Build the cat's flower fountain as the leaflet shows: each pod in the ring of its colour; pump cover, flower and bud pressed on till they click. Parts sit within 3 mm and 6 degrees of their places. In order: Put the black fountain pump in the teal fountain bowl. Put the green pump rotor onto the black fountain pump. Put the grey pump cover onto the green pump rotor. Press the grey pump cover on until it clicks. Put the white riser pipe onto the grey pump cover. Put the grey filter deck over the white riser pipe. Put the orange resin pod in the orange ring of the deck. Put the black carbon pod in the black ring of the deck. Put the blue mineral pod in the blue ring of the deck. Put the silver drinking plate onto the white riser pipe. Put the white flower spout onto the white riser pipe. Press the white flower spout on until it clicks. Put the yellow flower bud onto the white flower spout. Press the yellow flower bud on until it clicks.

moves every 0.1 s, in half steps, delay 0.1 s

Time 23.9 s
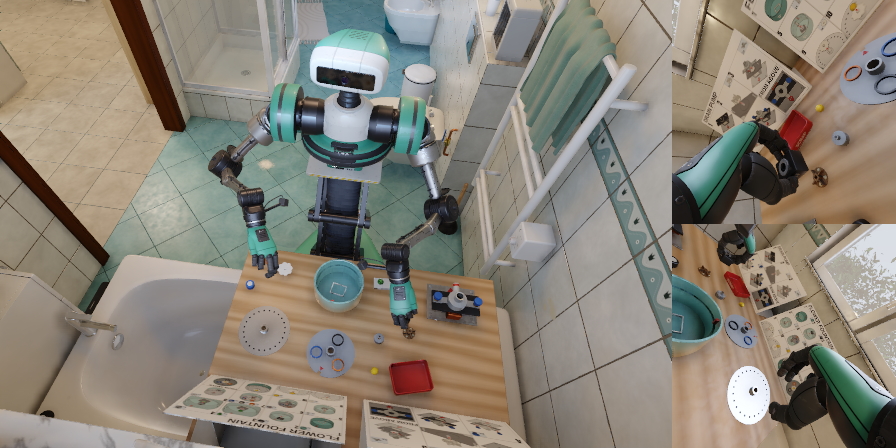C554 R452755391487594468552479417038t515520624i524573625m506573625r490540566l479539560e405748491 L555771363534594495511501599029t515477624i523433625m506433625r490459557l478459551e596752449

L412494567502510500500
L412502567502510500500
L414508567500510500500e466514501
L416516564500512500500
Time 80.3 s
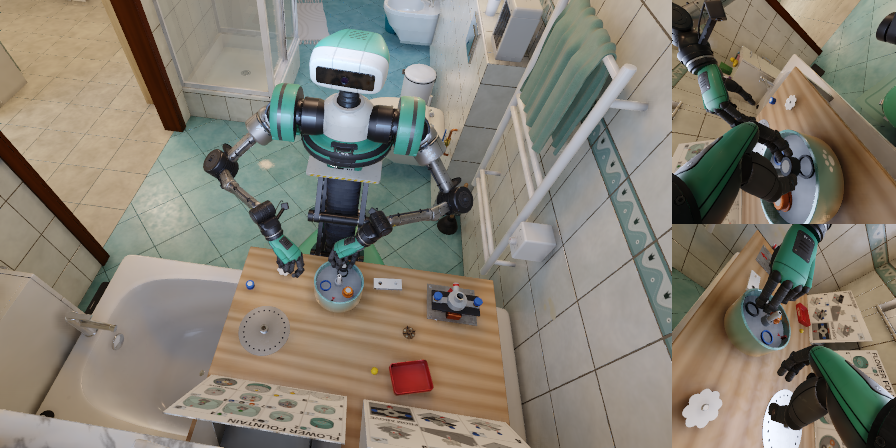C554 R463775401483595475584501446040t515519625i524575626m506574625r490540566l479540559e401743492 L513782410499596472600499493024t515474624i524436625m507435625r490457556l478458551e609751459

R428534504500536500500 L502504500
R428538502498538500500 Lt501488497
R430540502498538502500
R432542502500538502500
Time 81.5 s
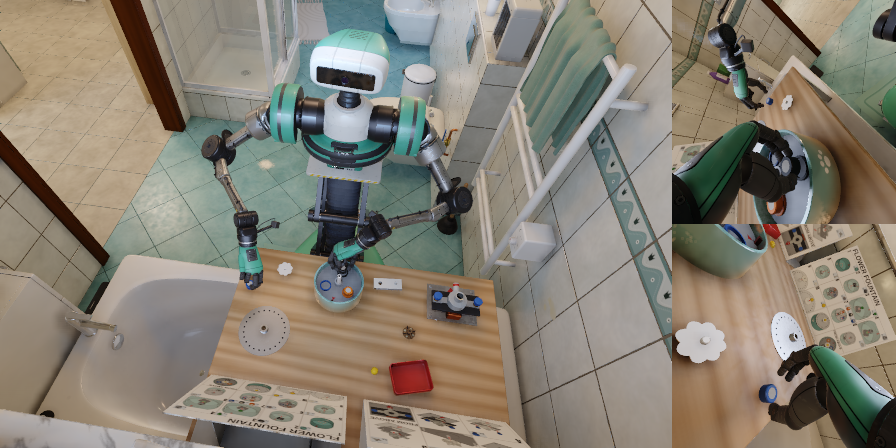C554 R434794402472595486544500410040t515519625i524575626m506574625r490540566l479540559e398743504 L513783410498596471600500493023t515473624i524436625m507435625r490457556l478458551e610751459

R490530494 L500508500502500498500
R490534494500500498500 L500510500
R490530496 L500510500
R496518498 L500512500t502489498i499505499m499507498
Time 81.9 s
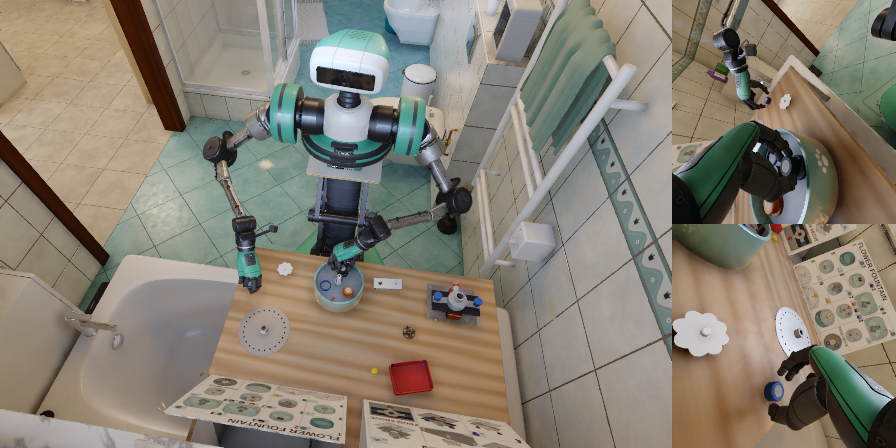C554 R432800401473596487544500410042t515518625i524575626m506575625r490540566l479540559e399744504 L513785410498596472600499493023t515473624i524436625m507435625r490457556l478458551e609751459

R500506500 L500510500
L500506500
hold
hold
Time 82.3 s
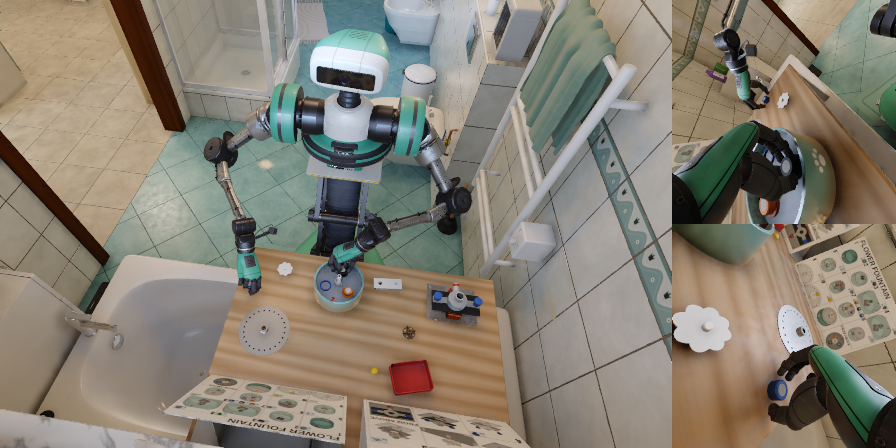C554 R432801401473595487544500410042t515518625i524575626m506575625r490540566l479540559e400745504 L513787410498596472600499493023t516474625i524436625m506435625r490457556l478458551e609752460

hold
Rt500506500i500493500m500495500 Lt500494499i499502500m500503499
Lt499500500i500501500m500501500
Rt500506500i500493499m500495500 Lt500501500i500499500m500499500
Rt500505500i500493499m500495500 Lt500501500i500498500m500498500
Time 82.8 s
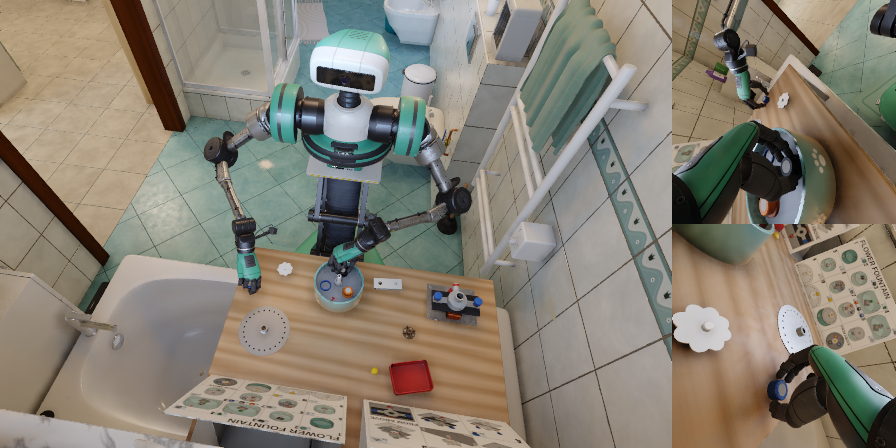C554 R432801401473595487544500410031t515523625i524569626m506571625r490540566l479540559e400745504 L513787410498596472600500493025t515475625i524435626m506435626r490457556l478458551e609752460

Rt500505500i500494500m500495500 Lt500502500i500497500m500497500
Rt500500499i499500500m500495500 Lt500502500i500497500m500497500
Ri499501500m500495500 Lt500504500i500494500m500495500r500502503l501502502
Rt500503499i500497499m500500499 Lt500502500r500501503l501502503
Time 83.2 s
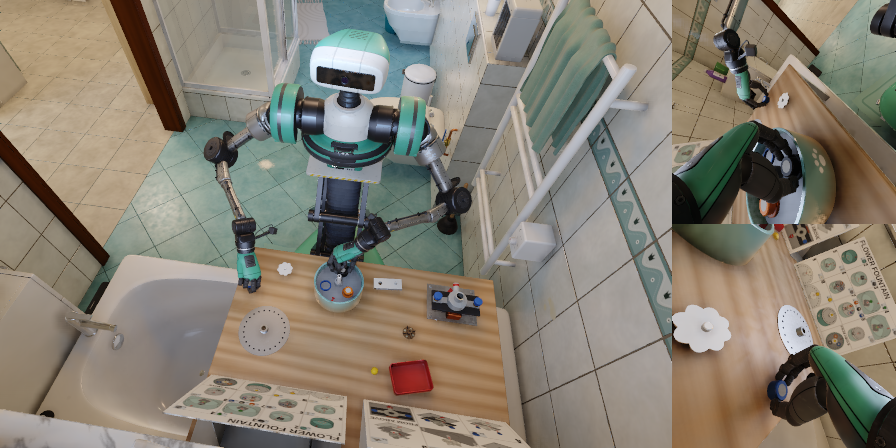C554 R432801401473595487544500410026t515524625i524566626m506565625r490540566l479540559e400745504 L513787410498596472600500493031t515477625i524432626m506431626r490457556l478458551e609752460

Rt500509499i500494499m500499499r500500499 Lr500502506l500502506
Rt501514498i499493499m500498499r500500497l500500497
Rm500496499l501500497 Ll500501503
Ri499493498r500500497 Lr500500502l501500502
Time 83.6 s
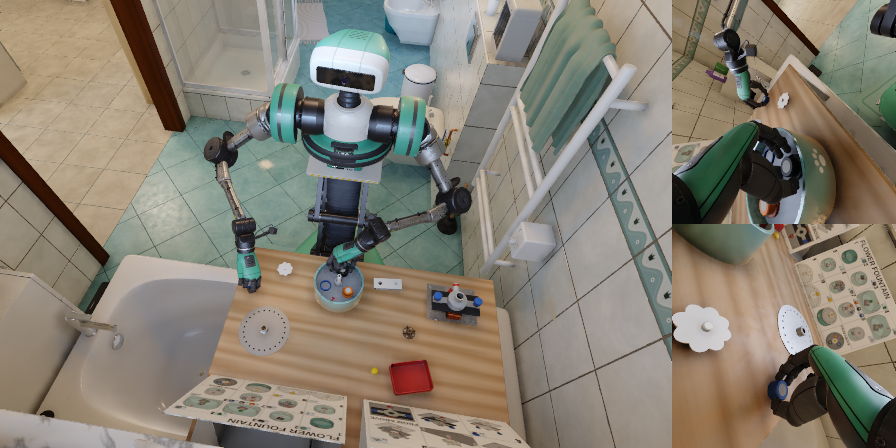C554 R432801401473595487544500410024t514527624i524565626m506566625r490540564l478540558e400745504 L513787410498596472600500493036t515479625i524428626m506428626r490459562l478461557e609752460

R506486500t502510498m500495498r500500497l501501498 L500488504r500500502
R518464497l500500498 L502468508500496502500r500500502l501500502
R542446495r500500497l500500498 L516456506498488504500r500500502
R570440494t501511497l500500498 L540458497498474506500l500500501
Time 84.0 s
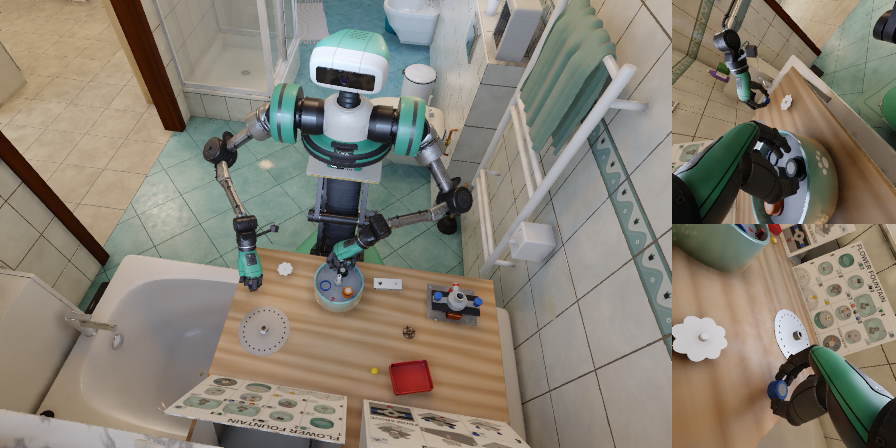C554 R436795400473596487544500410024t515526625i524565626m506565625r490540560l479540555e400745503 L514781411498596472600501497036t515479625i524428626m506428626r490459565l479461559e611750460

R588440493r500501497l500501498 L558466486498466506500r500501501
R596444491 L565476478496464506500
R598452491t502512497r500501498l500501498 L567484474496464508500
R598458491 L567490472498464508500
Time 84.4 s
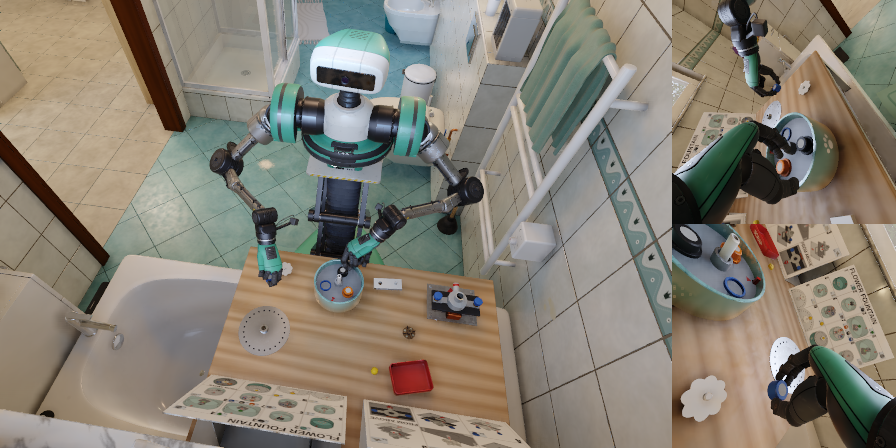C554 R454784399473596487543500410024t514526624i524565626m506565625r490541558l478541553e405750495 L526776408501595470598506520036t515479625i524428626m506428626r490460566l479461560e619746465

R600460491 L567494472498464508500
R604466491r500501499l500501499 L565498472496464508500
R606474491i499492498 L567500470496464506500
R606482489r499501499 L567504470496464506500
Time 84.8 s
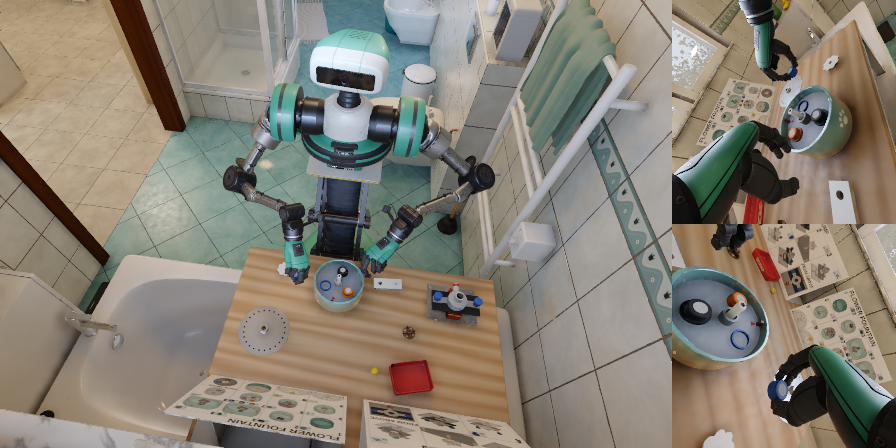C554 R479776397473596487543500410024t515526624i524565626m506565625r490542556l478542551e422758478 L542774401503595468586513548036t515479625i524428626m506428626r490460566l479461560e630737476

R598498491r499501499 L565508468496464508500
R586518493 L563514468496464508500e511496534
R560532496 L555520470498466506500
R530540497 L539526475498472504500
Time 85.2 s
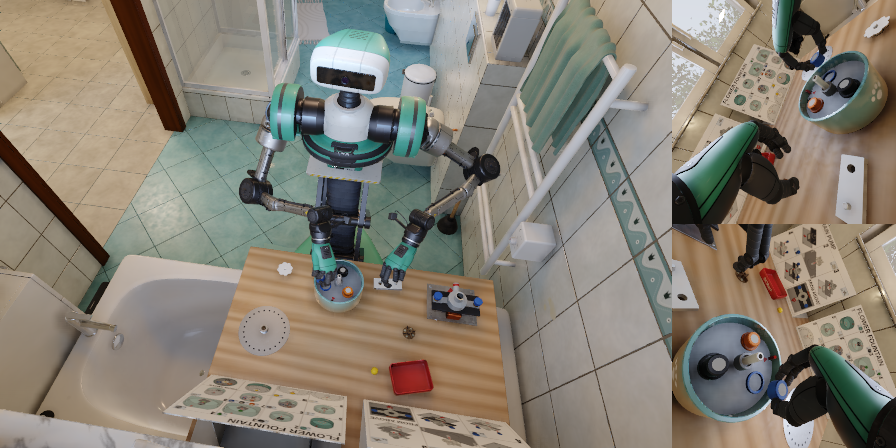C554 R496778395473596488543500410023t515526624i524565626m506565625r490543556l478542551e434760471 L555777394505594468572519567036t515479625i524428626m506428626r490460566l479461560e633735481

R510536500 L522524483498480502500
R502518500 L508512494
hold
hold
